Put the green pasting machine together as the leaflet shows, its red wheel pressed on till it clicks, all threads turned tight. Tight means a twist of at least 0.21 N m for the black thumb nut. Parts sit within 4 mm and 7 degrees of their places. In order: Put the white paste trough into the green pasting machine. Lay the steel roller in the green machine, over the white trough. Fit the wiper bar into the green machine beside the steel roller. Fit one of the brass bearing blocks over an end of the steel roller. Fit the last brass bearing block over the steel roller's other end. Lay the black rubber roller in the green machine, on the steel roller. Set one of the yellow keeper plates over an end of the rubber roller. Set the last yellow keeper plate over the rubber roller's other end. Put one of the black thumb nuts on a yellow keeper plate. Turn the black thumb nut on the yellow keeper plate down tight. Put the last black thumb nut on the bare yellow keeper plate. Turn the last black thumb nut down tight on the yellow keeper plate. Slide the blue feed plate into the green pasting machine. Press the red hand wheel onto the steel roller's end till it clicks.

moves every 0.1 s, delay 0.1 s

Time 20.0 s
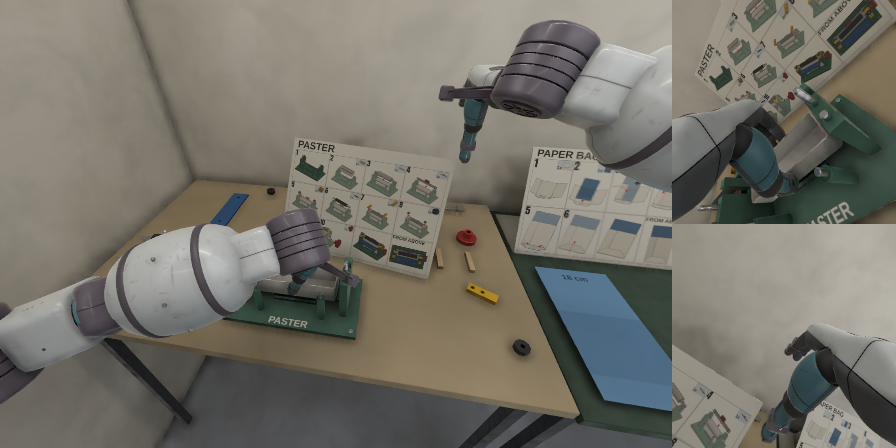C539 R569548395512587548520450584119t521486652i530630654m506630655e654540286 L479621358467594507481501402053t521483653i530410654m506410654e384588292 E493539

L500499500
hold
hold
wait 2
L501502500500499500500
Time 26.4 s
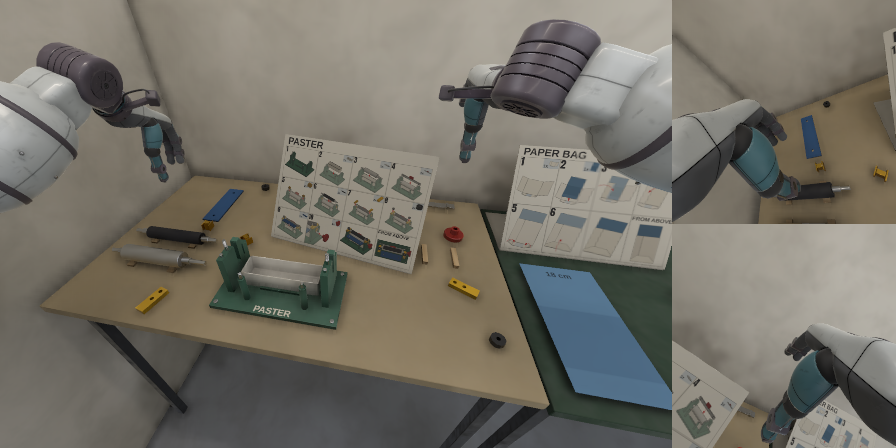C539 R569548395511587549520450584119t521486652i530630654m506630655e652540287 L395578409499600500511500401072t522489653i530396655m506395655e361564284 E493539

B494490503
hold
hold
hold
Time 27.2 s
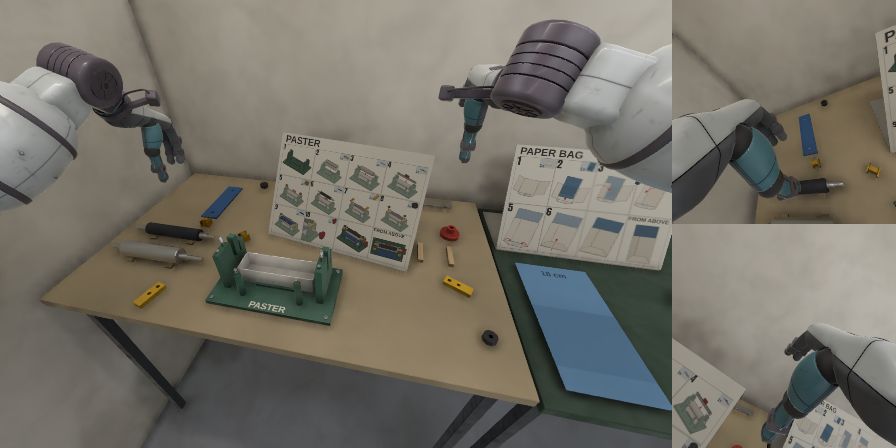C539 R569548395512587548520450584119t521486652i530630654m506630655e654540287 L395579409500600499511499401072t522489653i530396655m506395655e362564283 E493539

hold
L499502499
L495509494502502500500t500497500i500504500m500504500
L488518487504505500500t500498500i500501500m500501500
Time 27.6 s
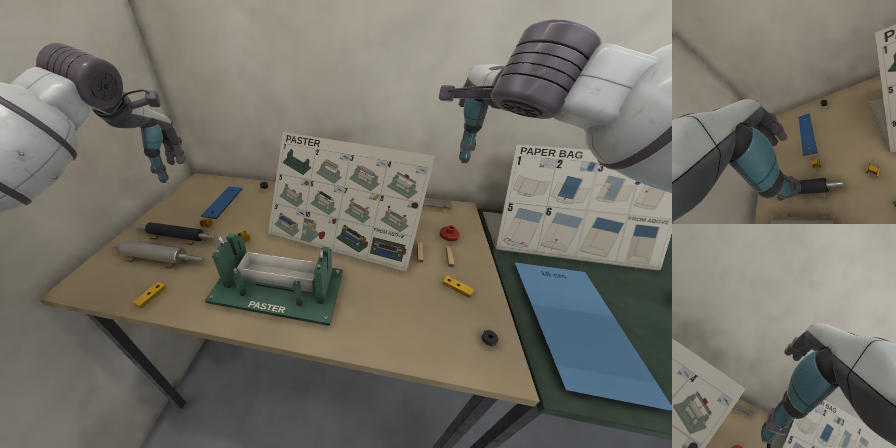C539 R569548395512587548520450584119t521486652i530630654m506630655e654540286 L395579409500600500511500401072t522488653i530396655m506395655e362564282 E493539

L480530478507508499500t500494500i500504500m500502500
L474539471509511499500t499499500i500501500m500502500
L470546467510512499500t500498500i500502500m500502500
L470548466510513498500t500493499i500506499m500504499e470511436
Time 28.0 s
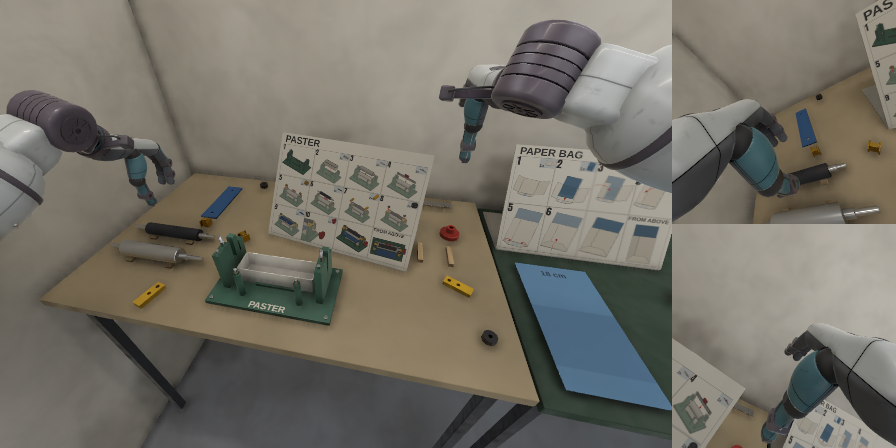C539 R569548395511587548520450584119t521486652i530630654m506630655e654540286 L387593399500599511498511401065t522485653i530400655m506398655e353571267 E493539

L472547468509512498500t500499500i500501500m500501500
L476544473508510499500t500501500i500499500
L485536483505507499500
L492526492502503499500
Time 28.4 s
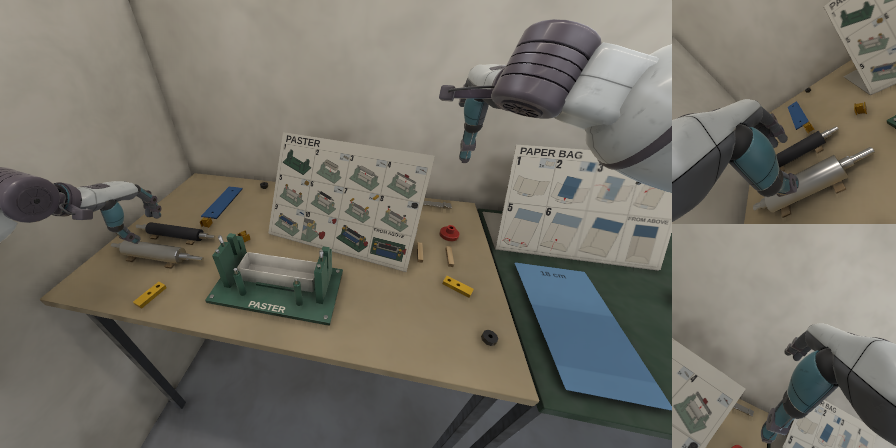C539 R569548395512587548520450584119t521486652i530630654m506630655e654540287 L376612388504597523482523404062t522483653i530401655m506400654e343575243 E493539

L498514498
hold
hold
hold
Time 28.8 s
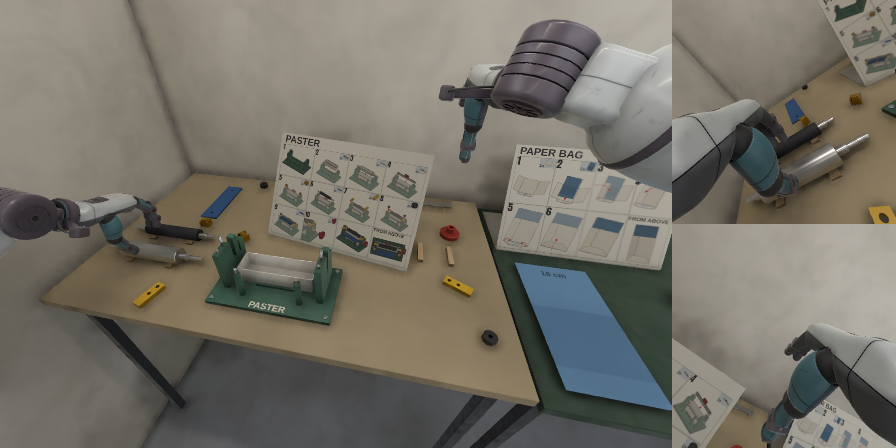C539 R569548395512587548520450584119t521486652i530630654m506630655e654540286 L375616386505597524481524405064t521484653i530400655m506400655e342576239 E493539

hold
hold
hold
L500511499
L500521498
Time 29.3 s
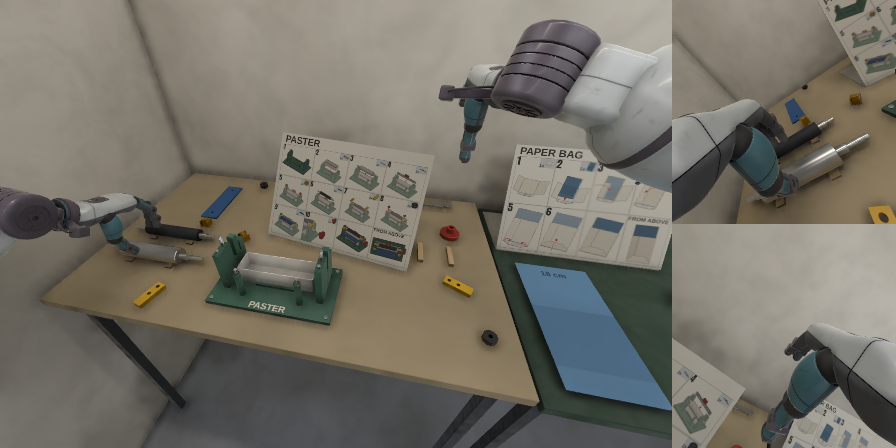C539 R569548395512587548520450584119t521486652i530630654m506630655e654540286 L375617387505597524481524405064t521484653i530400655m506400655e342576239 E493539

L501527497
L501524498
L501519499
L500512500
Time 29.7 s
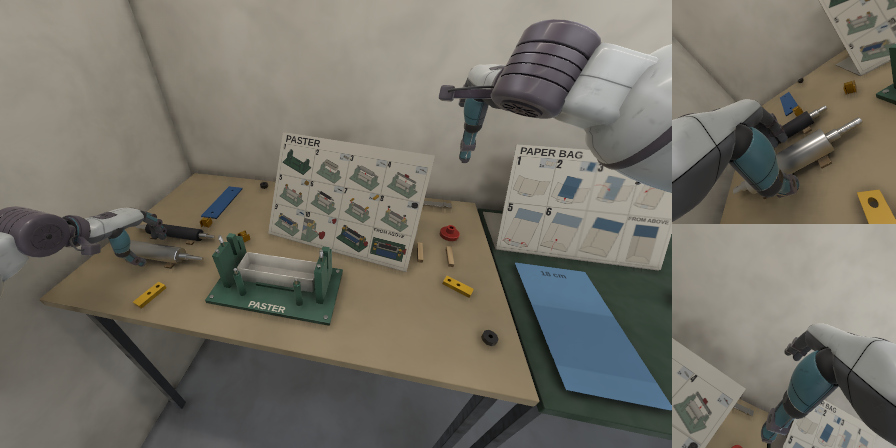C539 R569548395512587548520450584119t521486652i530630654m506630655e654540286 L375627386505597523481524405064t522484653i530400655m506400655e343580238 E493539

L500506500
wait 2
Lt500498500i500502500m499502500
Lt500495500i500505500m499505500
hold
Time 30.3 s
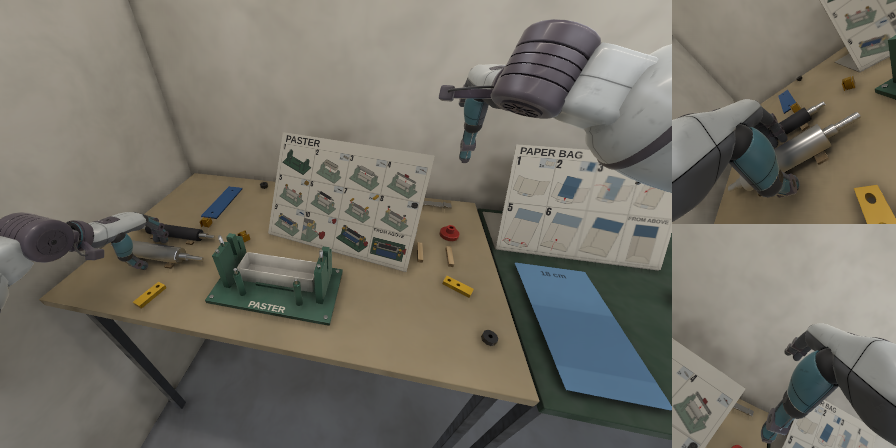C539 R569548395512587548520450584119t521486652i530630654m506630655e654540286 L375630386505597524481524405062t522484653i530401655m506401655e343581238 E493539

Lt500495500i500505500m500505500
Lt500496500i500505500m500505500
Lt500496500i500505500m500505500
Lt500496500i500505500m500505500
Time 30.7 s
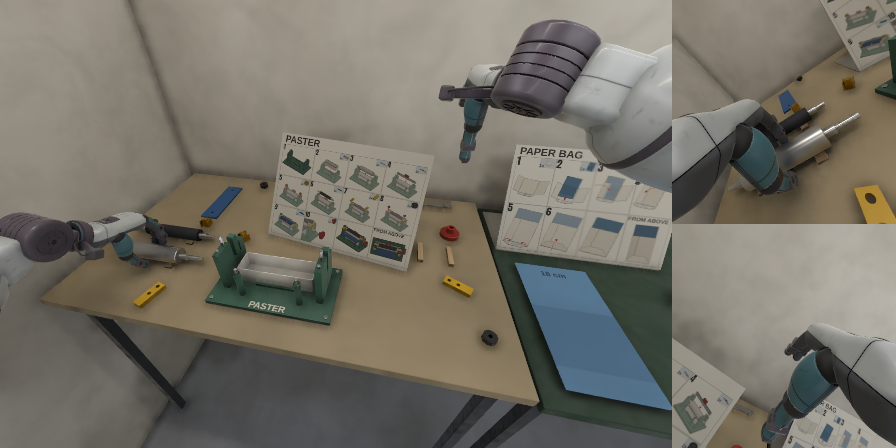C539 R569548395512587548520450584119t521486652i530630654m506630655e654540286 L375630386505597524481524405050t522478653i530407655m505407655e343581237 E493539

Lt500496500i500505500m500505500
Lt500496500i500505500m500505500
Lt500496500i500499500m501500500
L500501499t499495500i500499500m500499500
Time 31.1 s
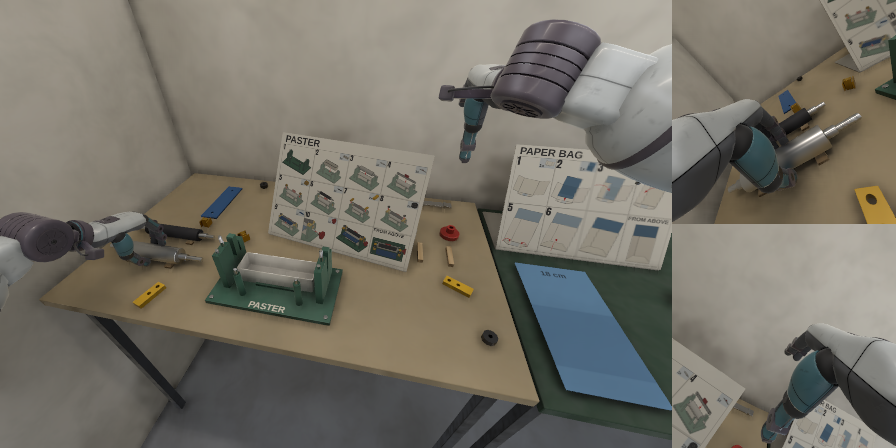C539 R569548395512587548520450584119t521486652i530630654m506630655e654540286 L375629386505597524481524405042t522473653i530412655m505411655e343581237 E493539

Lt499500500i500502500m500501500
Lt501486497i500513498m500508498
Lt503471491i499524494m501514496
L499499500t504459485i499530490m501518494
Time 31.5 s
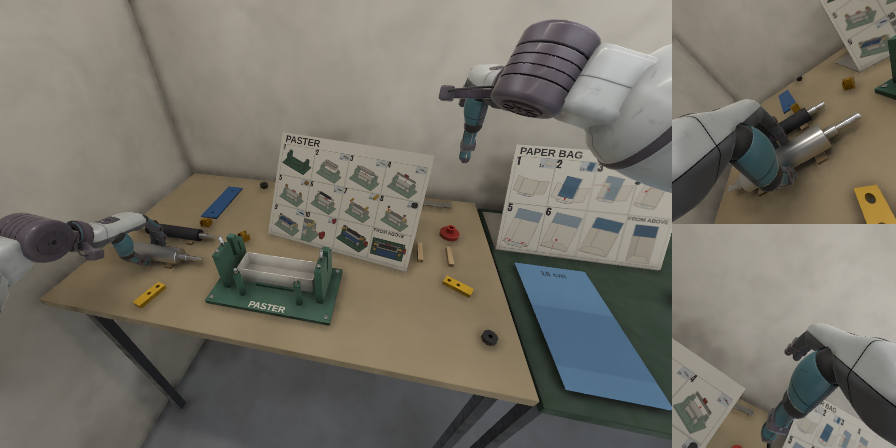C539 R569548395512587548520450584119t521486652i530630654m506630655e654540286 L375630386505597524481524405039t522471653i530412655m506411655e343581237 E493539

L499490499e497493500
L499479500t504460485i500530490m500517494e496489500
L500465500
L501456500t505459485
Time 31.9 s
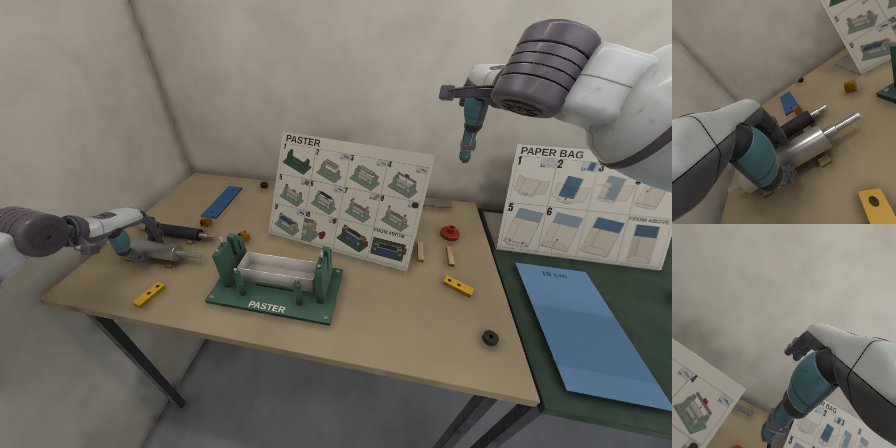C539 R569548395512587548520450584119t521486652i530630654m506630655e655540286 L375625385505597523481524405037t522470653i530414654m506413655e343579237 E493539

L501449499
L503444499
L513446497499500500500
L527452494498501500500
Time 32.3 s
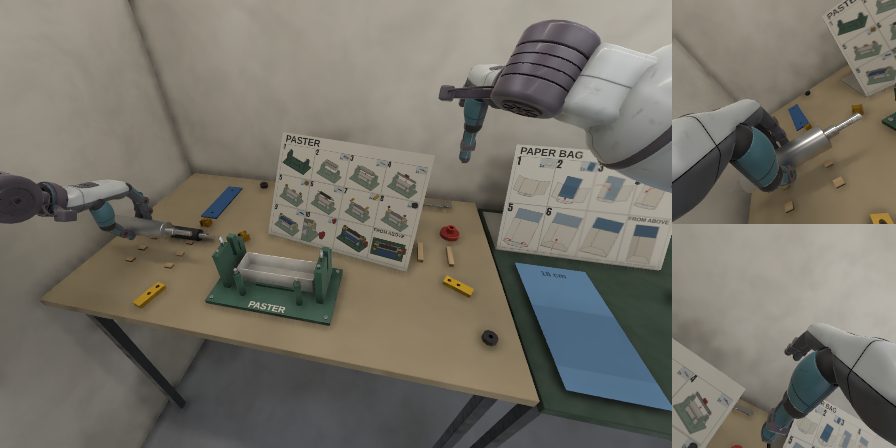C539 R569548395512587548520450584119t521486652i530630654m506630655e654540286 L376604385505597523481524405037t522471653i530414654m506414654e341573238 E493539

L540464492497501501500e502492514
L549475490496500501500e504496516
L554485489496500501500e507501519
L555489489496500501500e509504521
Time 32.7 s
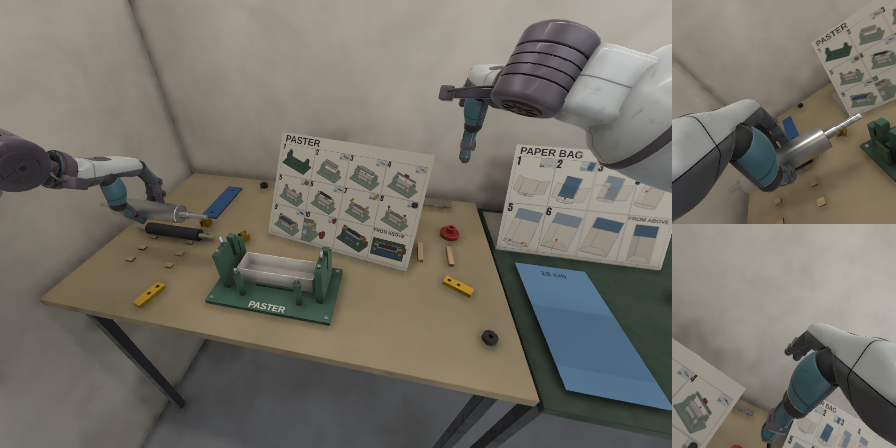C539 R569548395512587548520450584119t521486652i530630654m506630655e654540286 L394591381504598519480519404037t522471653i530414654m506414654e341570244 E493539

L555492488496500501500e511506523
L555492488496500500500e513507525
L556492488495500500500e515505529
L556492488495500501500e518503533
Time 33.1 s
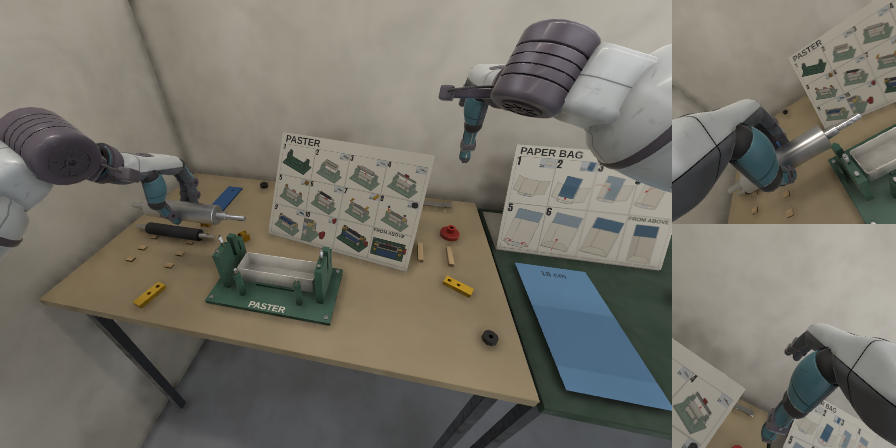C539 R569548395512587548520450584119t521486652i530630654m506630655e654540286 L417588376503599513481513403037t522471653i530414654m506414654e346572253 E493539

L555491489496501501500
L555492489496501501500
L555492488495500501500
L555493488495500501500
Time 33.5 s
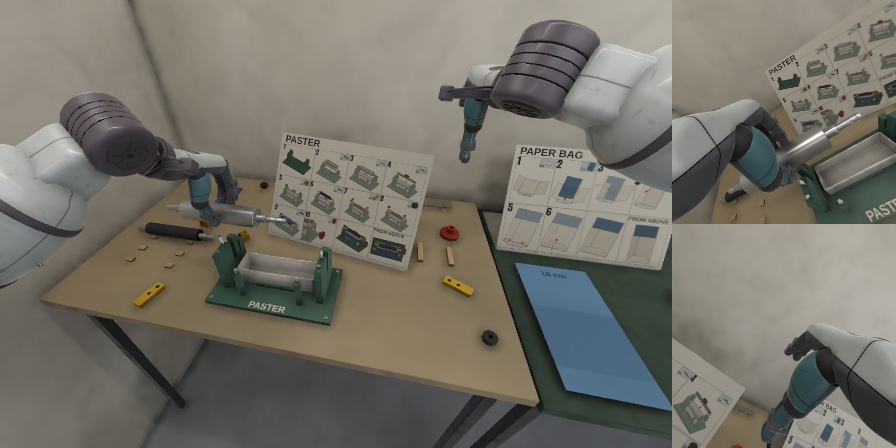C539 R569548395512587548520450584119t521486652i530630654m506630655e654540286 L441586371501600507480507402037t522471653i530414654m506414654e355575267 E493539

L554499488496500501500e528504534
L551507489496500501500e526506529
L535521492e518511515
L518531496e508516501
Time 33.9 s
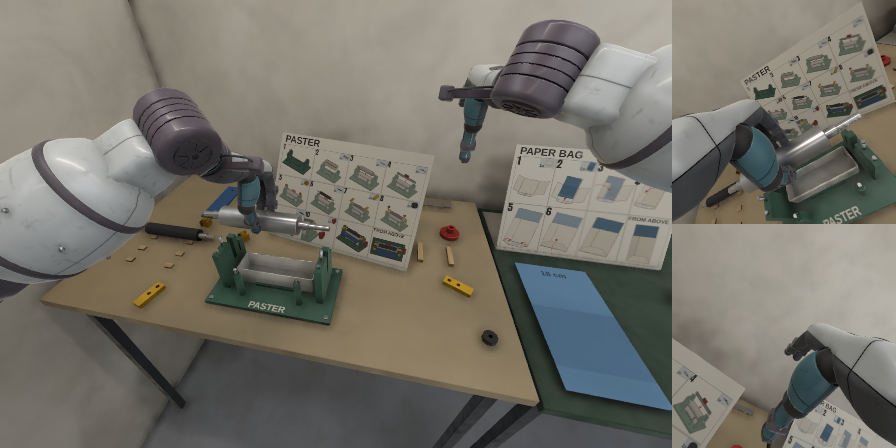C539 R569548395512587548520450584119t521486652i530630654m506630655e654540286 L463588366500600501480501402037t522471653i530414654m506414654e367577282 E493539

L505531498499501499500e501516493
L500524499e499511492
L499511500e498505495
Le499501499
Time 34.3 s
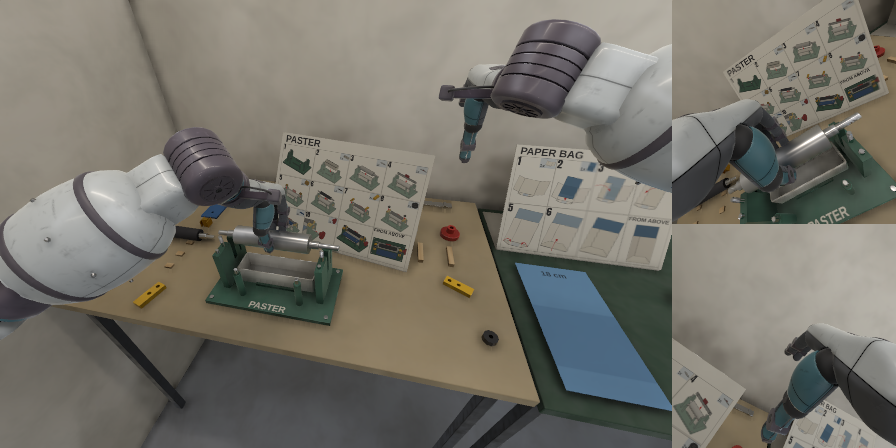C539 R569548395512587548520450584119t521486652i530630654m506630655e655540286 L466601366500600499480499402037t522471653i530414654m506414654e369583281 E493539

hold
hold
hold
hold
Lt504458484i499528491m501515495
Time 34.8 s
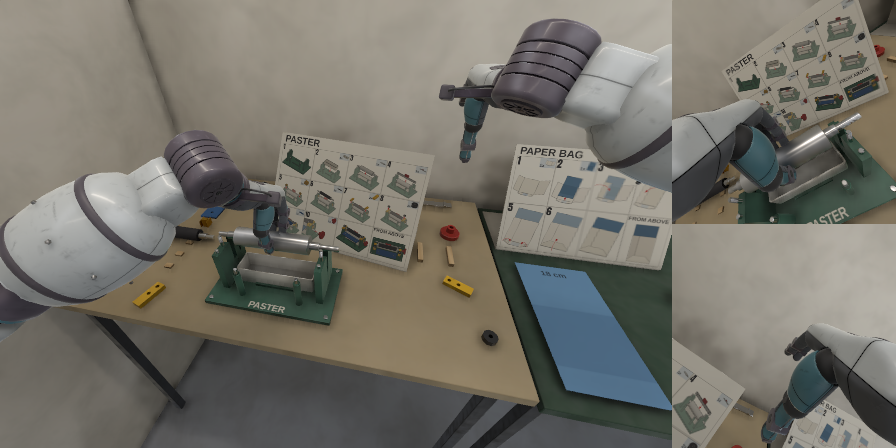C539 R569548395512587548520450584119t521486652i530630654m506630655e654540286 L465601366500600500480500402037t522471653i530414654m506414654e369583281 E493539

hold
hold
L501499500501500501500
L501501500
L500503500
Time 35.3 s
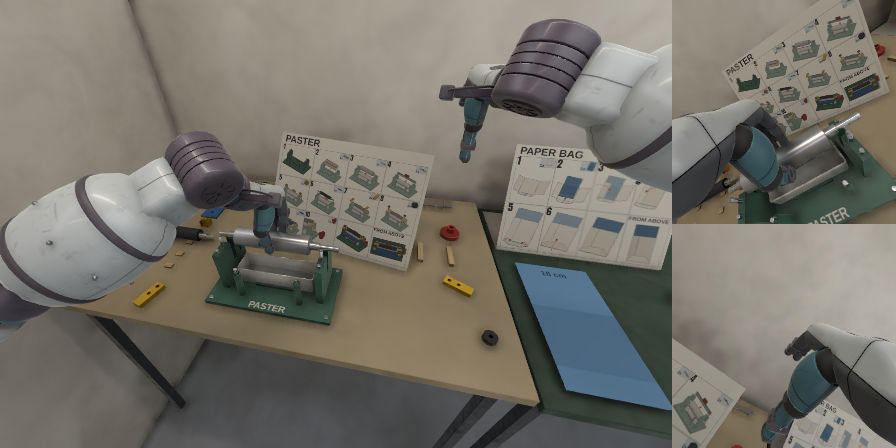C539 R569548395512587548520450584119t521486652i530630654m506630655e654540286 L466601366500600500480500402036t522470653i530414655m506413655e369583281 E493539

L500505500
L500505500
L500505500
L500505500
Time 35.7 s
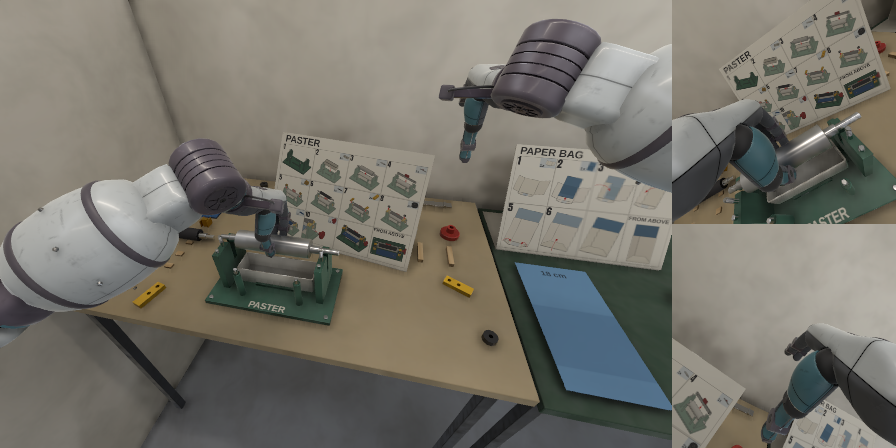C539 R569548395512587548520450584119t521486652i530630654m506630655e654540286 L466604366500600500480500402036t522470653i530414655m506413655e369584280 E493539

L500505499
L500502499
hold
hold
